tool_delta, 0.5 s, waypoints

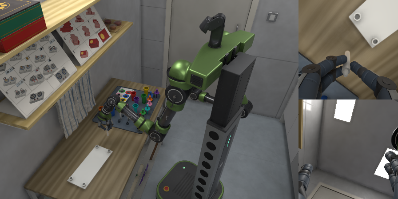R 267 888 1487, -15 -98 13, 76 -20 -62, 126, tips 0 -75 146, 12 74 147, -12 74 147. L -280 1208 1173, 1 100 1, -94 1 -34, 4, tips 0 11 146, 12 -11 147, -12 -10 147. Base. Camera 2122, 1 63 78, 100 -1 0

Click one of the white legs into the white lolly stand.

R501500500500500500500t500500500i500500500m500500500 L630664503500500458497t500499500i500501500m500501500 B500500500
